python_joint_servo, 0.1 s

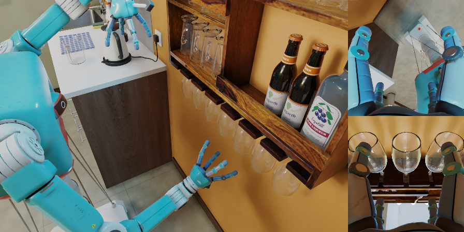R joints 19 34 -34 72 -117 -53 109, 586 -353 950, 86 1 52, -37 71 60, 126, tips 0 -73 123, 73 0 123, 0 73 123, -73 0 123. L joints 122 21 -62 55 112 -115 159, 418 -15 1307, 0 0 -100, 0 -100 0, 126, tips 0 73 123, 73 0 123, 0 -73 123, -73 0 123. Torso joints 478. Camera 209 -775 1612, 33 69 -64, 89 -46 -4
right.servo_j([0.331, 0.591, -0.601, 1.249, -2.040, -0.930, 1.906])
right.gripper.move(0.126)
right.move_thumb(0.000, -0.073, 0.123)
right.move_index(0.073, 0.000, 0.123)
right.move_middle(0.000, 0.073, 0.123)
right.move_ring(-0.073, 0.000, 0.123)
left.servo_j([2.135, 0.362, -1.078, 0.956, 1.948, -2.008, 2.777])
left.gripper.move(0.126)
left.move_thumb(0.000, 0.073, 0.123)
left.move_index(0.073, 0.000, 0.123)
left.move_middle(0.000, -0.073, 0.123)
left.move_ring(-0.073, 0.000, 0.123)
torso.move(0.478)

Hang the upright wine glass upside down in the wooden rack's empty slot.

right.servo_j([0.277, 0.607, -0.604, 1.307, -2.042, -0.950, 1.889])
